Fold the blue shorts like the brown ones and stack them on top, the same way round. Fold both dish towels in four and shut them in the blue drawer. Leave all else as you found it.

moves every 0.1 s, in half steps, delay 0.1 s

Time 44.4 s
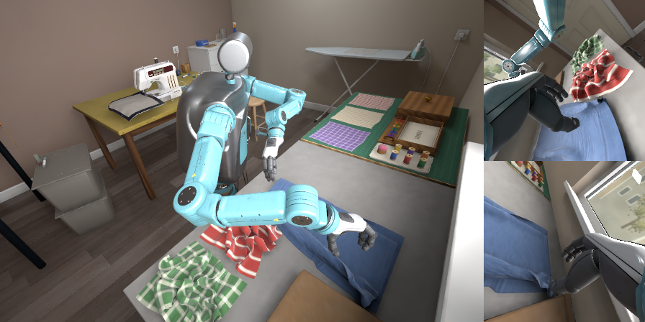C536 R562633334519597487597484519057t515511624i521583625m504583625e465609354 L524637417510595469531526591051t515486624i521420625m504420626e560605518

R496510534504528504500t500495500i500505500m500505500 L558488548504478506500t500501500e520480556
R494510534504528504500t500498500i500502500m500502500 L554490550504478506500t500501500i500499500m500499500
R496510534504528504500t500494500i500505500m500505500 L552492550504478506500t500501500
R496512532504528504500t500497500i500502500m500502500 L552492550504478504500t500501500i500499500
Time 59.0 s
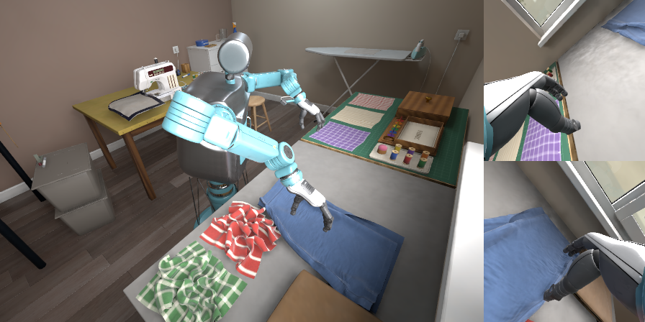C536 R546640366498600491582496443090t515495624i521599626m504601625e471551362 L576632494506600496414507550059t515490624i521416625m504416625e557597582

R536480574504478496500t500501500i500498500m500496500
R534482576504476496500t500508501i500495501
R534486576504476494500t500495499i500502499m500498500
R532490576504476494500t500501500i500499500m500498500
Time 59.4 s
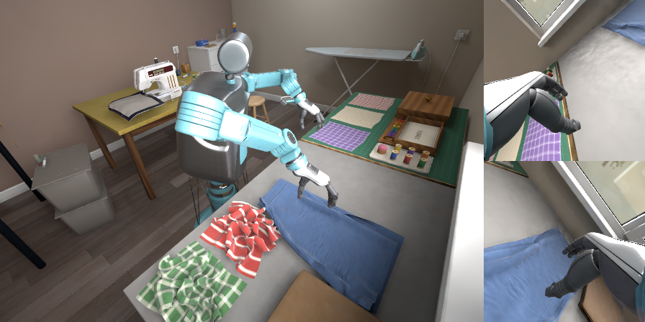C536 R554636383503600494591495458079t515502625i521594626m504597625e477551361 L576632495506600496414507550059t515490624i521416625m504416625e557597582

R532492576504476496500t501514500i499491500m500493500e548490512
R530492576502474498500t500501499i500498499m500495500
R528494578502474500500t500499499i500498499m500497500
R526494580502474500500t500502499i500497500m500496500
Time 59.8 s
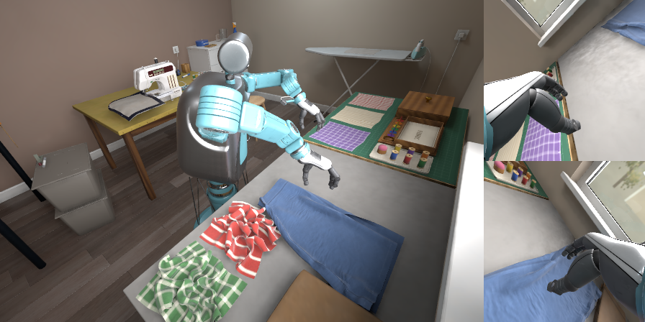C536 R560634399506600496597493475068t515507625i521590626m504591625e487549364 L576632495506600496414507550059t515490624i521416625m504416625e557597582

R522494582502474500500t500498499i500499500m500499500
R520496584502474500500t500507500i500495500m500497500e552502518
R518496586502474500500t500498500i500500499m500499500e552520508
R516496584502474500500t500501500i500499500m500497500e554524510
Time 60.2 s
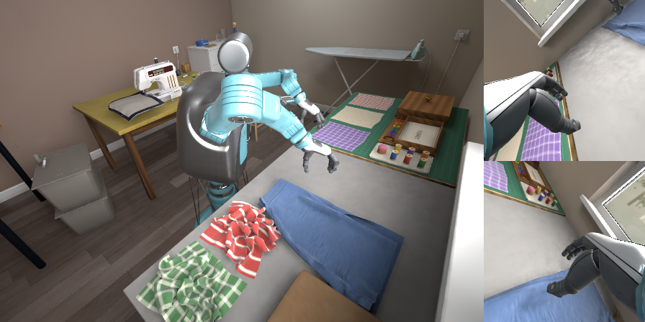C536 R565634417506600498600494494066t515507624i521587625m504589625e499546370 L576632495506600496414507550059t515490624i521416625m504416625e557597582

R514496586502474500500t500499500m500498500e554526510
R512498588502474500500t500501500i500498500m500497500e558534512
R510500586502474500500t500503500i500496500m500499500e556534514
R508498582502474500500t500511500i500492500m500497500e552530520
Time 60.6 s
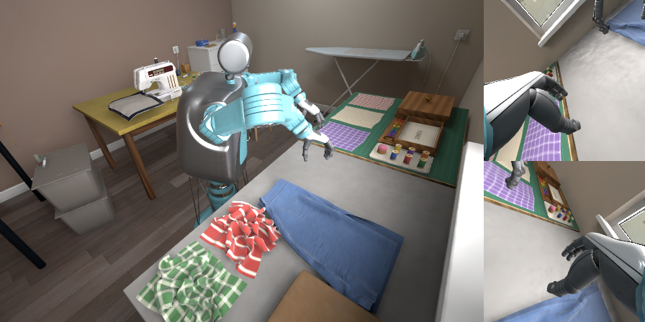C536 R568633436506600499599494513064t515507625i521586625m504586625e512552373 L576632495506600496414507550059t515490624i521416625m504416625e557597582

R506498572502478500500t500502500i500498500m500499500e546526522
R504498558502484500500t500509500i500494500m500495500e538526518
R502500540502490500500t500496500i500503500m500499500
R502500524502492500500
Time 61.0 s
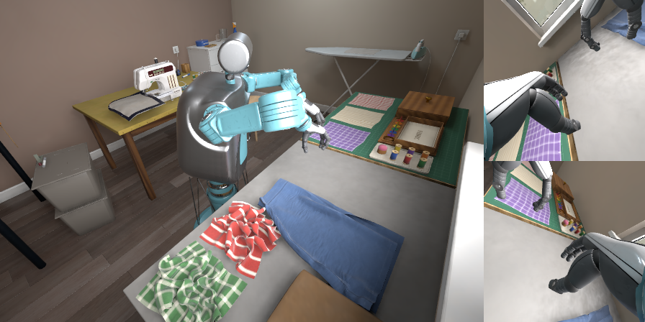C536 R569633450505600501596495527053t515514625i521581625m504584625e522557377 L576632494506600496414507550059t515490624i521416625m504416625e557597582

R502500510
R500500502
hold
R500500500
B500500499
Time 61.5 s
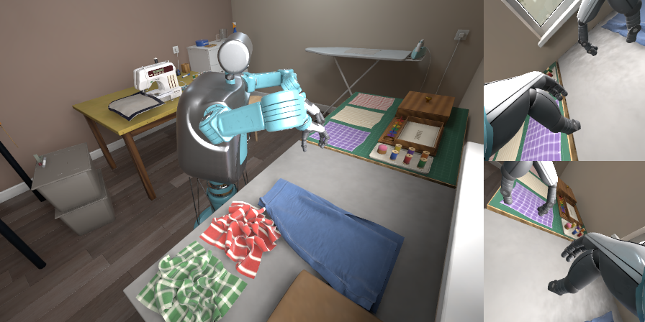C536 R569633452505600502595494530059t515510625i521584625m504584625e524558379 L576632494506600496414507550059t515490624i521416625m504416625e557597582

B498500493
B494500481
B490500466
B486499454
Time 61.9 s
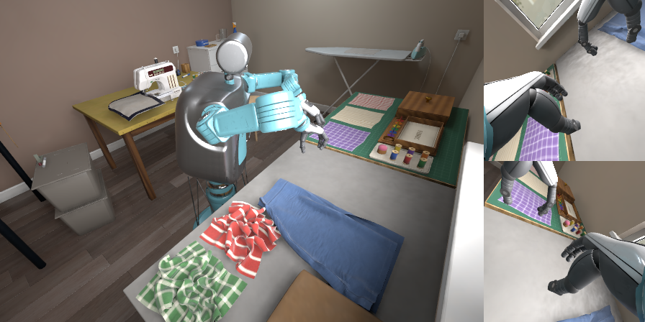C536 R566633448505600501596495526059t515510625i521584625m504584625e520558377 L575633490506600496416507554059t515490624i521416625m504416625e559597579

B483499444
B481500436
B479500430
B478500427
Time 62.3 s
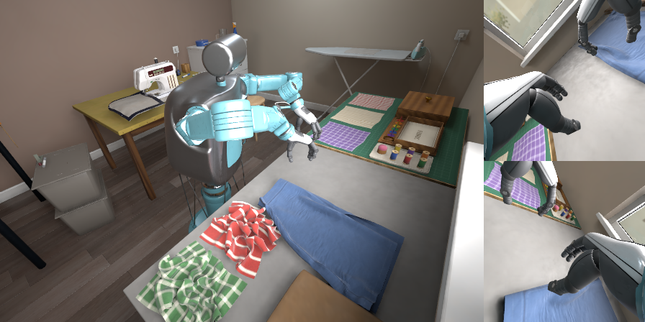C536 R549633431506600500600494508059t515510625i521584625m504584625e493558369 L565632470505600495427507568059t515490624i521416625m504416625e565597562

B478499427
B480499431
B482500437
B484500445
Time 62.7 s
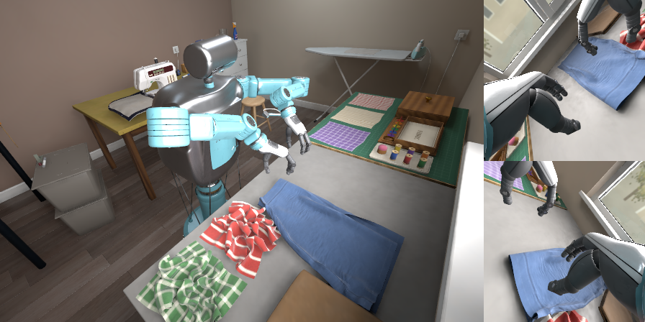C536 R525633414506600499599494486059t515510625i521584625m504584625e457558366 L549632449504600494443507582059t515490624i521416625m504416625e569597538

B486500456
B490499469
B495499482
hold
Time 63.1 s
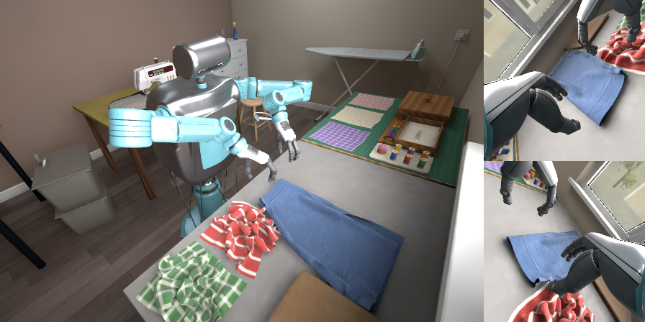C536 R509632407506600499596494474059t515510625i521584625m504584625e433558369 L538632439503600494454507588059t515490624i521416625m504416625e569597523

hold
hold
hold
hold
hold
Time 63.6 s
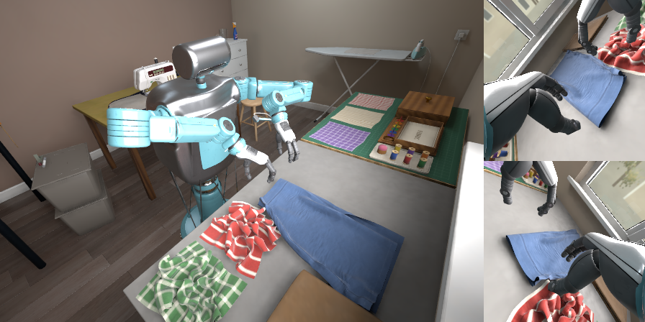C536 R509633407505600498596494474059t515510625i521584625m504584625e432558369 L538632438503600494454507589059t515490624i521416625m504416625e569597522

hold
R500500498
R498498494500502500500
R496494486500504498500
R492490478500506498500e478490500
R488486468500508498500e472480506
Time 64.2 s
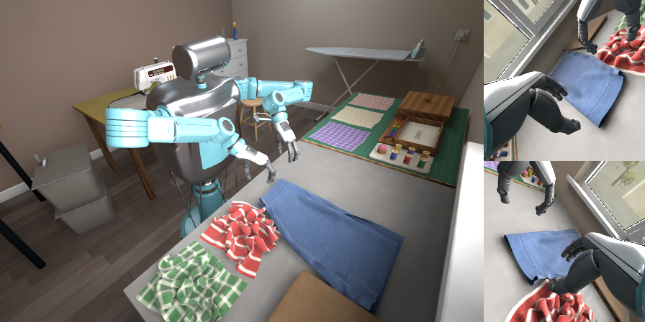C536 R509632405506600498596494472059t515510625i521584625m504584625e430558368 L538632439503600494454507589059t515490624i521416625m504416625e569597522

R486484462500512498500e466476506
R482480456500514496500e456480504
R478476450502514494500e446484504
R474472448502516492500e438482506
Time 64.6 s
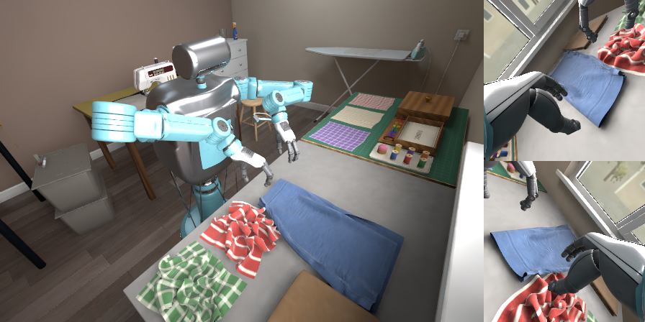C536 R506629397508600498593492465059t515510625i521584625m504584625e423554369 L538632439503600494454507589059t515490624i521416625m504416625e569597522

R472468446504518490500e434484510
R468466448506520488500e428486512
R466464448510520486500e424492514
R464462452512520484500e420500514
